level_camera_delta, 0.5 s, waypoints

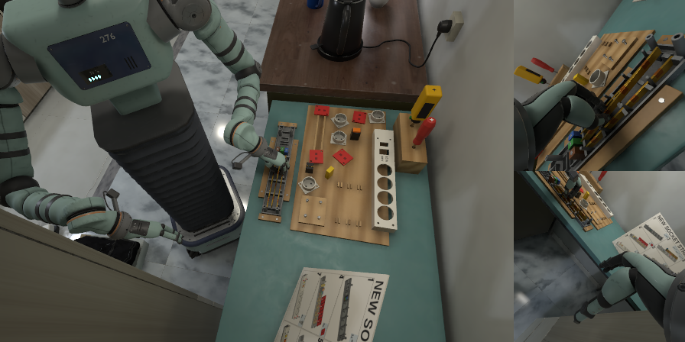R -322 710 225, 0 100 0, 99 0 -10, 81, tips 13 -10 103, 18 89 104, 3 90 105. L -3 794 460, 9 100 3, -97 8 24, 1, tips 13 -32 104, 18 -46 105, 4 -46 105. Base. Camera 819, -8 86 50, 100 9 0

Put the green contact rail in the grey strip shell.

R500500500t500500500 L500500500500500501506t500503500i500498500m500497500 B500500500
